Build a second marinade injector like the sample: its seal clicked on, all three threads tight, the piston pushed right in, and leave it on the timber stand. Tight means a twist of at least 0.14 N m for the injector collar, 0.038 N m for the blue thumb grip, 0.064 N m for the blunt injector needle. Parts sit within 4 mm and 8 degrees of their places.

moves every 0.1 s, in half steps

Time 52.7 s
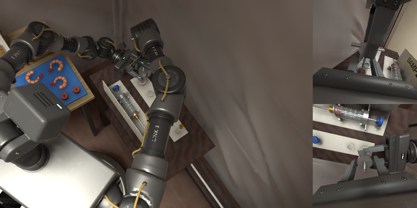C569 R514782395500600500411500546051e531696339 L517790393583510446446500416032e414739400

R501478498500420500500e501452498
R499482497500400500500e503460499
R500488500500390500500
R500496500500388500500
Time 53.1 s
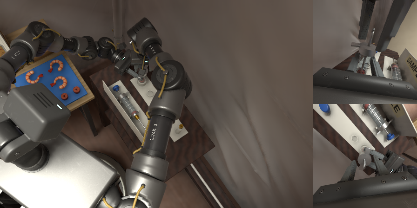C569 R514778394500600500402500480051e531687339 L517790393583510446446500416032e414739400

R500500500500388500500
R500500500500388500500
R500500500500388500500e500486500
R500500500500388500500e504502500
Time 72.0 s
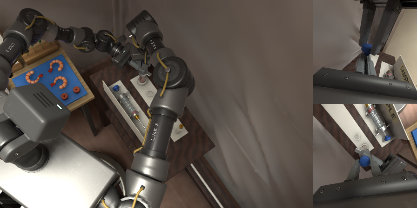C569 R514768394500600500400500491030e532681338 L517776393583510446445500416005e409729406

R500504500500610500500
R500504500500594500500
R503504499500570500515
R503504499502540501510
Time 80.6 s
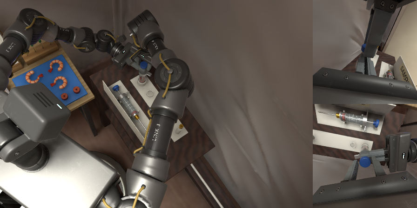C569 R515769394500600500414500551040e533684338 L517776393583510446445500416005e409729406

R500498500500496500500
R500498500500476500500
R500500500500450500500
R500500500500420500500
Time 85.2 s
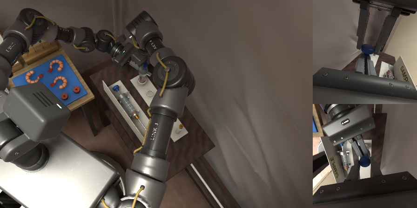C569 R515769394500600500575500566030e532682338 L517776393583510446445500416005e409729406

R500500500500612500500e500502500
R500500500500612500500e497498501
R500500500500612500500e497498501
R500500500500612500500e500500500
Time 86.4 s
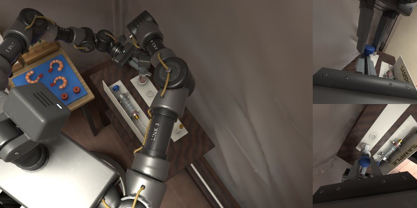C569 R514769394500600500484500401030e532682338 L517776393583510446445500416005e409728406

R501500498500612500500e500502500
R500500500500612500500e497500501
R500500500500612500500e497498501
R500500500500612500500e497498501
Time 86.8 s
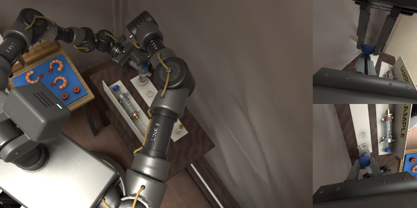C569 R514769394500600500417500444030e532682338 L517776393583510446445500416005e409729406

R501500498500612500500e500502500
R501500498500610500500e500502500
R500500500500608500500
R500500500500590500500
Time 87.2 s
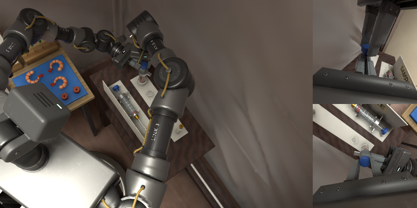C569 R514769394500600500402500521030e532683338 L517776393583510446445500416005e409729406

R501500498500568500515
R501500498500536500510
R500500500500514500500
hold
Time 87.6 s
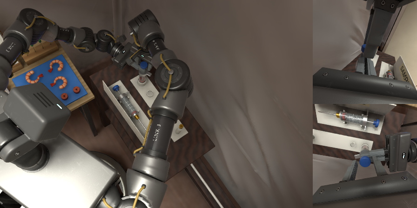C569 R515769394501600500414500552041e533685338 L517776393583510446445500416005e409729406

hold
hold
R499500497500494500500e503494499
R501500498500474500500e501486498
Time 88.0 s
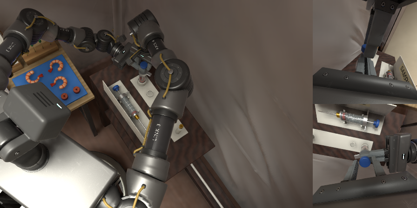C569 R514769394500600500412500548040e532685338 L517776393583510446445500416005e409729406

R500500500500452500500
R500498500500428500500
R500498500500410500500
R500500500500404500500
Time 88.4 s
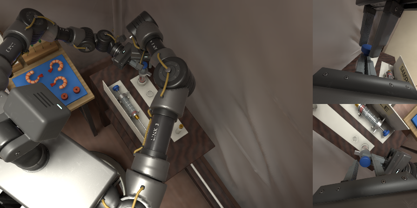C569 R515769394500600500400500495040e532682338 L517776393583510446445500416005e409729406

R500500500500402500500
R500500500500402500500e491472499
R500498500500400500500
R500498500500402500500e493486500
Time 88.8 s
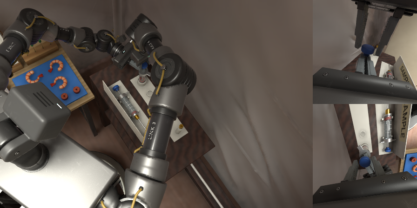C569 R515769394500600500429500430040e530676338 L517776393583510446445500416005e409729406

R500500500500402500500e500500500
R500500500500402500500
R501500498500400500500e497496501
R499500497500400500500e500500500
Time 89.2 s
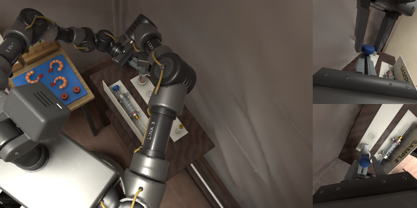C569 R514769394500600500493500400040e530675338 L517776393583510446445500416005e409728406

R500500500500404500500e503504499
R502500501500402500500e500502500
R500500500500404500500e500500500
R500500500500418500500e500500500
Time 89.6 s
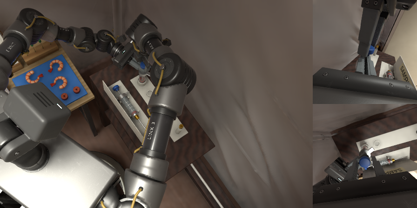C569 R515769394500600500559500419040e530676338 L517776393583510446445500416005e409729406

R500498500500436500460e500502500
R500500500500462500500
hold
hold
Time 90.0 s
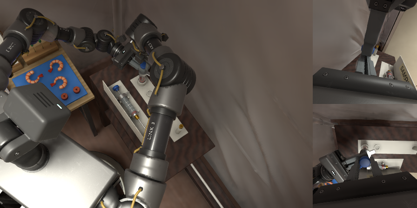C569 R515769395500600500576500435030e530676338 L517776393583510446445500416005e409729406

R501500498501504498500
R501502498501526498500
R500504500500550500500
R500506500500574500500
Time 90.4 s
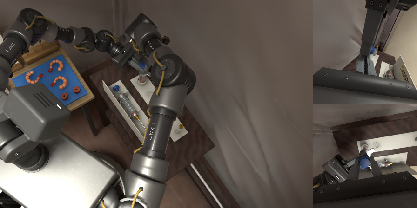C569 R514769394500600500558500418030e531677338 L517776393583510446445500416005e409729406

R500508500500590500500
R500510500500598500500
R500510500500598500500
R500512500500600500500e506520501
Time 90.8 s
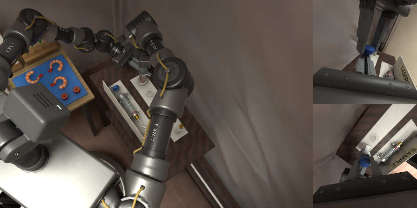C569 R514769394501600500492500400030e532682338 L517776393583510446446500416005e409729406

R500512500502600501500e503504499
R500512500500600500500e504508500
R500512500500600500500e502510501
R502512501499600502500e500502500
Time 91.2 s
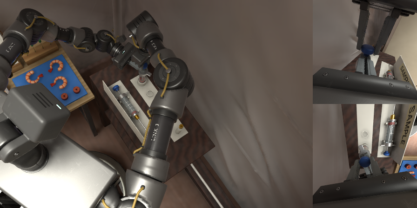C569 R514769394500600500427500431030e532683338 L517776393583511446446500416005e409729406

R502510501500600500500e500504500
R500510500500600500500e502510501
R502510501500600500500e502508501
R502512501500600500500e504506500
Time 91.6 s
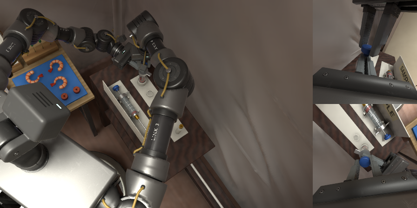C569 R514769394500600500400500496030e532683338 L517776393583510446445500416005e410728406

R500510500500596500500e504516500
R502510501500586500500e502520501
R502512501500568500500
R502512501500538500500
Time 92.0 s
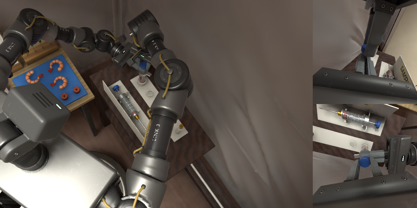C569 R514769394500600500413500549030e532685338 L517776393583511446445500416005e409728406

R502510501500516500500
R502510501500504500500
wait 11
R502510501500500500514
R502510501500500500510
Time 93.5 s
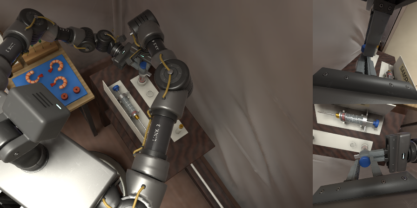C569 R514769394500600500414500551030e532685338 L517776393583510446446500416005e409729406

hold
hold
R500502500
R499498497500480500500
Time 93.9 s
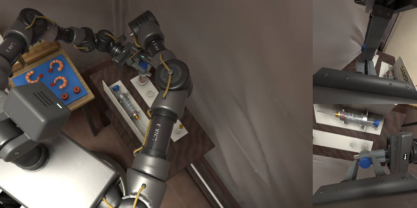C569 R515771394500600500413500550040e532686338 L517776393583510446445500416005e409728406

R498496499500456500500
R500494500500432500500
R500496500500412500500
R500494500500402500500
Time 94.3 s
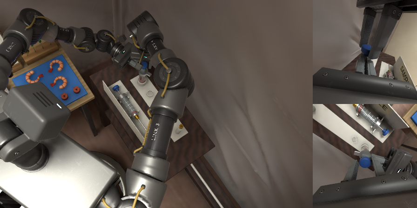C569 R514770394500600500400500498040e532683338 L517776393583510446445500416005e409729406

R500494500500402500500e495466497
R500496500500402500500
R500498500500400500500
R500500500500402500500
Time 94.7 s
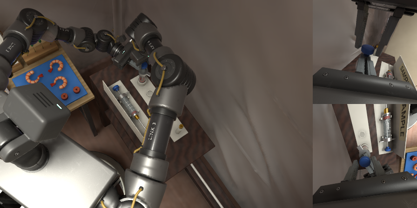C569 R514769394500600500426500433040e531677338 L517776393583510446445500416005e409729406

R503500499500402500500e498490499
R501500498500402500500e500498500
R500500500500402500500e503502499
R500500500500402500500e500500500
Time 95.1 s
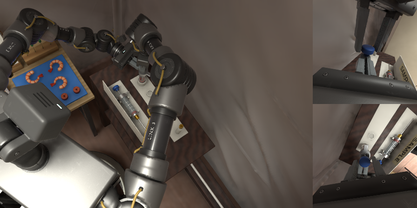C569 R515769394500600500489500401040e530676338 L517776393583510446445500416005e409728406

R500500500500402500500e500500500
R500500500500400500500e500500500
R500500500500402500500e500500500
R500500500500416500500
